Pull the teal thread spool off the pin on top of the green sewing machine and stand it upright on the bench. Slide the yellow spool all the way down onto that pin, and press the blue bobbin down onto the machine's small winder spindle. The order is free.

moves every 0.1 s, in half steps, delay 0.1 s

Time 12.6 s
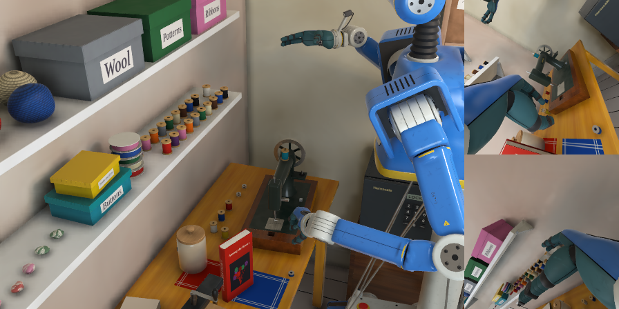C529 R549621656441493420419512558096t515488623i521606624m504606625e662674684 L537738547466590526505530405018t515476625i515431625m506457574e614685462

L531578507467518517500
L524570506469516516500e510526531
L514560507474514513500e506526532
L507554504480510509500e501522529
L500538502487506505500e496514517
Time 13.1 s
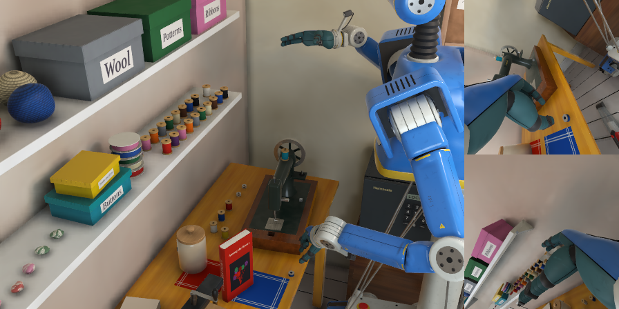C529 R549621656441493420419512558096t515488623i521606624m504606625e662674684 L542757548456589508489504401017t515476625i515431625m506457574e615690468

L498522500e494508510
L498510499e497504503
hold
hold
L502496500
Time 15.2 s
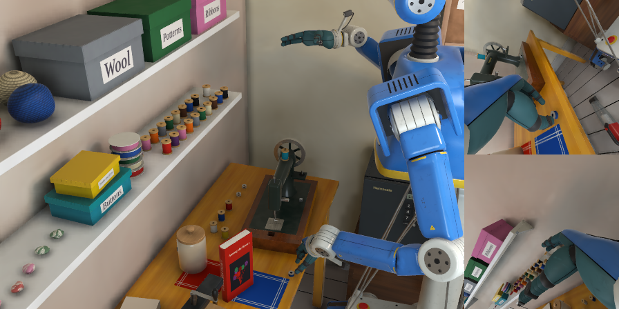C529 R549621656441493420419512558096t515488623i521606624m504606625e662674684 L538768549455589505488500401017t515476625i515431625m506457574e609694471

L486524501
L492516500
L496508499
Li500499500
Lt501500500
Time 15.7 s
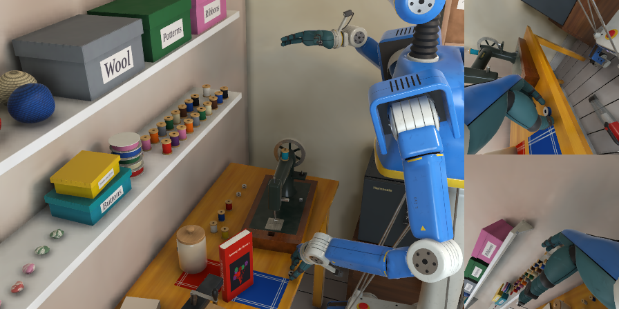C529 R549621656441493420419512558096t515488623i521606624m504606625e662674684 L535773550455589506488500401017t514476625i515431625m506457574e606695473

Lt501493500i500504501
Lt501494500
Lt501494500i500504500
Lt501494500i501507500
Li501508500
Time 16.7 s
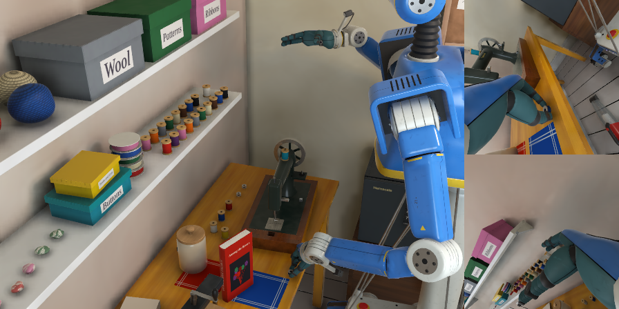C529 R549621656441492420419512558096t515488623i521606624m504606625e662674684 L535772550455589506487500401005t515467625i515437627m506457574e605695472

Lt501491498i502512497m500500497
Lm500500497
Lm500500497
L501496496
L501486496m500500497e510500499
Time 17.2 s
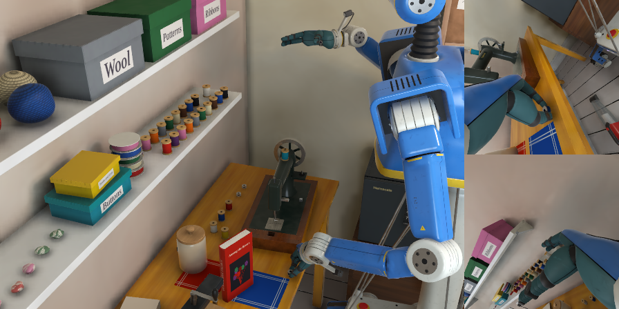C529 R549621656441492420419512558096t515488623i521606624m504606625e662674684 L535772550455589506487500401004t515467625i515439627m506456570e606695472

L501470496e514496497
L501458498t501493498i501507498m500500497e513494495
L501462498t501494498
L502474500m500499500
Lm500500501
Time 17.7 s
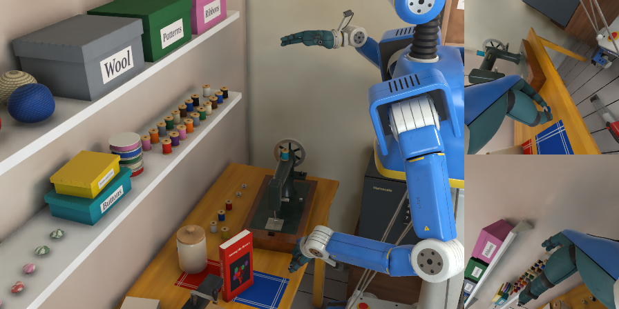C529 R549621656441493420419512558096t515488623i521606624m504606625e662674684 L536765550455589505487500401005t515468625i516439626m507456566e608694471

hold
hold
hold
L502492508500504500500
L507484519500506500500
L513470536500512502500
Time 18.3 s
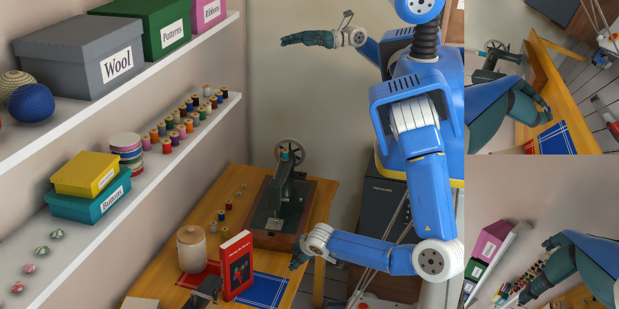C529 R549621656441493420419512558096t515488623i521606624m504606625e662674684 L536764551455589506486500401005t515468625i516440626m507456567e607694471

L521458552500516502500
L528448569500520500500e492518527
L533440582498520500500e489524538
L536436592498522500500e485528545
L536438594500520502500
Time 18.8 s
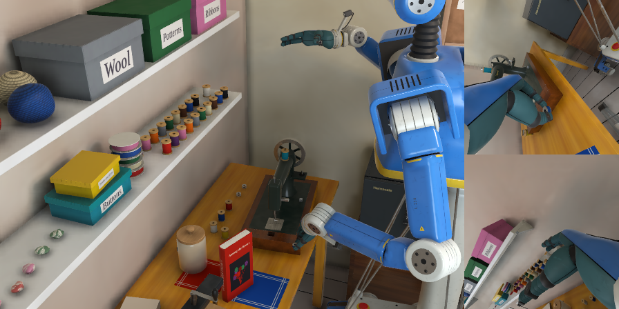C529 R549621656441493420419512558096t515488623i521606624m504606625e662674684 L542752567456589512471499404005t515468625i516440626m507456567e605699479

L534440595500520500500
L533442597500518500500
L529446600500518500500e466532577
L527450600500518502500e466530585
L526452603500518500500e461524590
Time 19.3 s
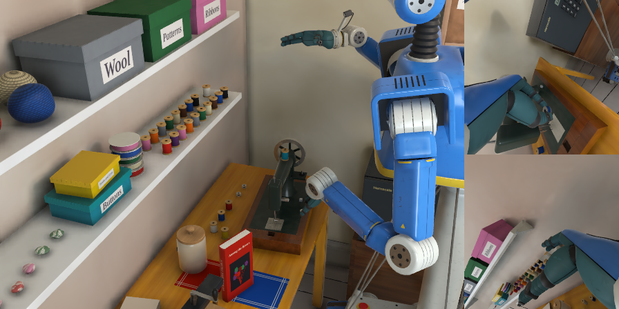C529 R549621656441493420419512558096t515488623i521606624m504606625e662674684 L550738592457588519456498410005t515468625i516440626m507456567e597707496

L522452606500516500500e437514586
L521456608500516500500e404502576
L517462607500518502500e377488570
L513470608500520500500e369472576
L511478609500520500500e370458582
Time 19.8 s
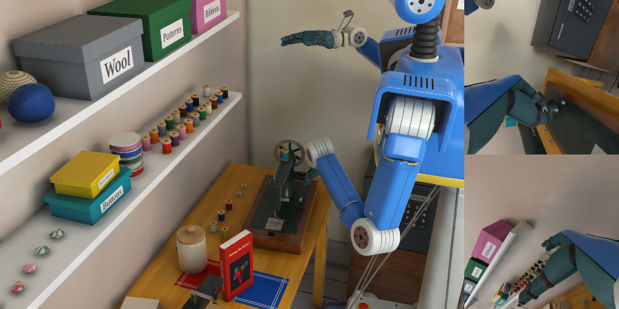C529 R549621656441493420419512558096t515488623i521606624m504606625e662674684 L555728620460588525443497418005t515468625i516440626m507456567e573706516

L507490603500520500500t501492498e395456584
L504500596500520500500t501491498e433462585
L498514573500518500500i501508498m500500499
L496522550502514500500t501490497
L495524528502508501500i501509497m500499498
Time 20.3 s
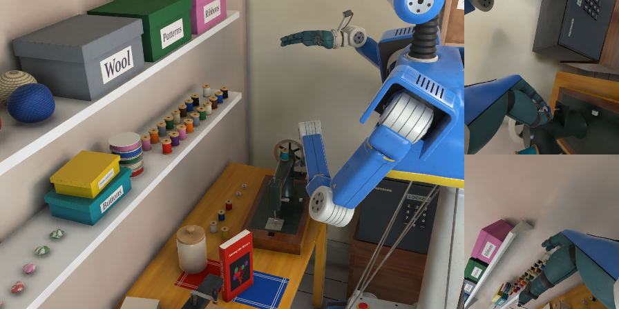C529 R549621656441493420419512558096t515488623i521606624m504606625e662674684 L556729644464588529431495428005t515468625i516439627m507456567e557698535

L495518512t501493498i501507498
L499508502m500500501
hold
L501498498
Lm500500501
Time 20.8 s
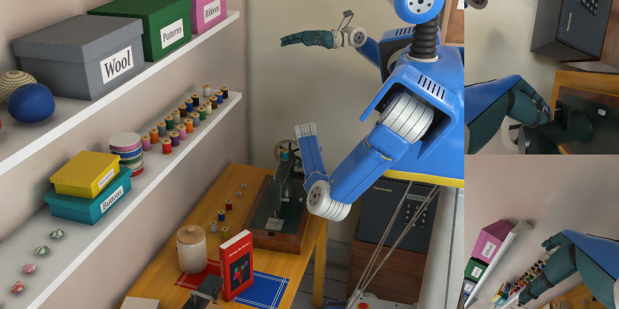C529 R549621656441493420419512558096t515488623i521606624m504606625e662674684 L555732647464588531429496430005t516467625i515439626m507456567e557697536

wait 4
L501496496
hold
hold
hold
L503502497
L503508497
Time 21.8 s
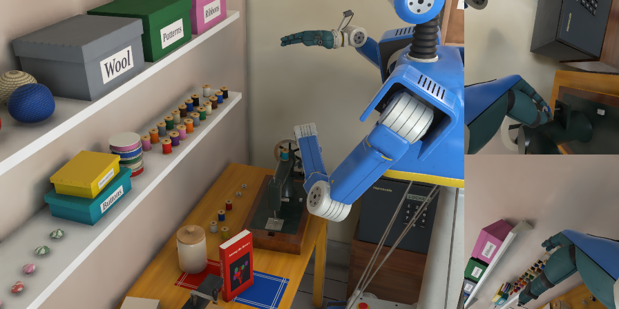C529 R549621656441493420419512558096t515488623i521606624m504606625e662674684 L555732647464588531429496430005t516467625i515439626m507456567e557697535

L503512495
L501512496
L501512496
L501510498
L501508498
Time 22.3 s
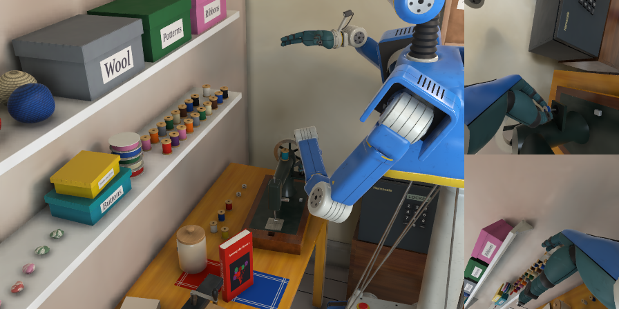C529 R549621656441493420419512558096t515488623i521606624m504606625e662674684 L555736646464588531429496430005t516467625i515439626m507456567e558698535

L501504498
L501502498
hold
hold
hold
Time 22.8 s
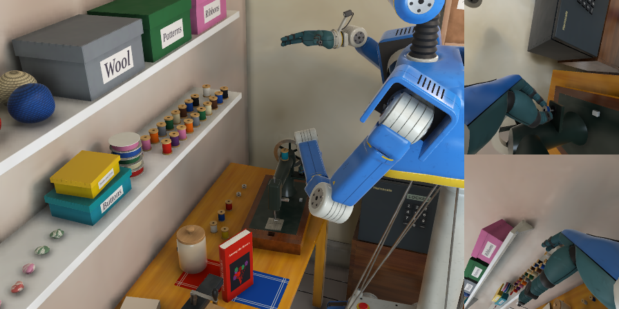C529 R549621656441493420419512558096t515488623i521606624m504606625e662674684 L555737646464588531429496430005t516467625i515439626m507456567e558698535

Lt500497499i501503499
Lt500499500i500501500
Lt500502500i500498500
Lt500504500i499496500
Lt500508500i499492499m500500502
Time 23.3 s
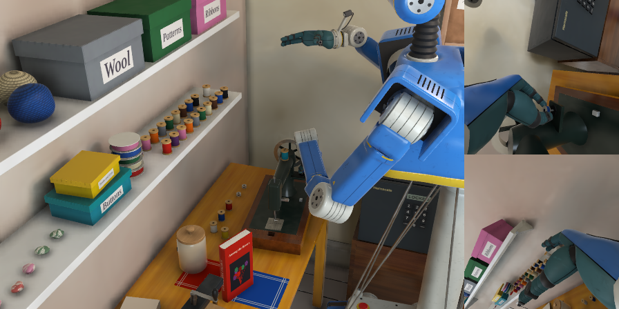C529 R549621656441493420419512558096t515488623i521606624m504606625e662674684 L555737646464588531429496430007t516469625i516437627m507456568e558698535

Lt500506500i500494499
Lt500502500i500497499m500500502
Li500501500m500500502
L501492498m500500502
L501484498i500501500m500500502
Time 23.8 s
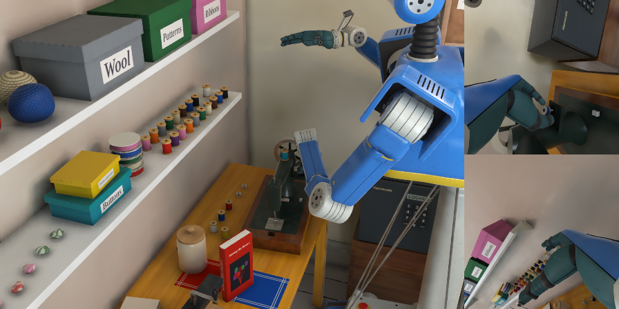C529 R549621656441493420419512558096t515488623i521606624m504606625e662674684 L555737646464588531429496430015t516474625i515432626m507456570e558698535

L499478496500498500500m499500502
L494474491500494498500m499500502
L491478488501486496500m500500502
L485486483502480493500m500500502
L487498483503482495500
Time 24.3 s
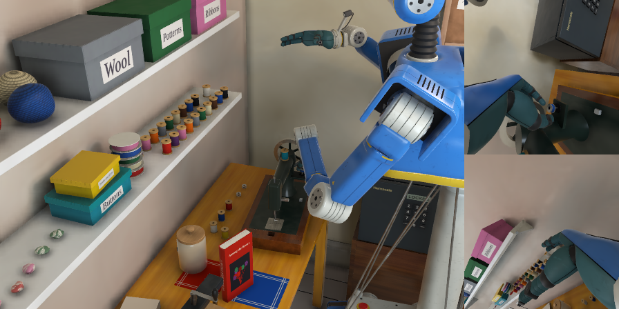C529 R549621656441493420419512558096t515488623i521606624m504606625e662674684 L554732645464589529434497425014t516474625i515433626m506456573e559699533

L491506488501488498500
L496510493
L499512496
L501512496502500500500
L503514495
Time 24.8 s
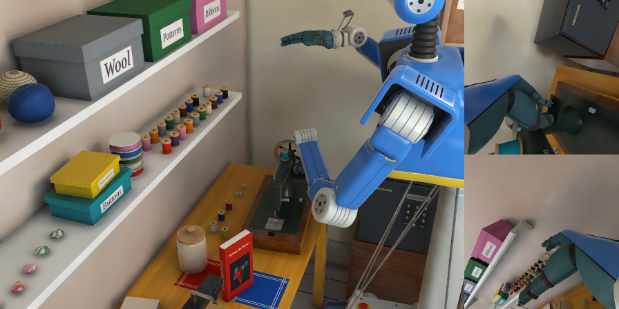C529 R549621656441493420419512558096t515488623i521606624m504606625e662674684 L552735643464589527439499421014t516474625i515432626m506456574e560700531

L500514494i500501500
L501514496
L499516496
L499522496
L497526495
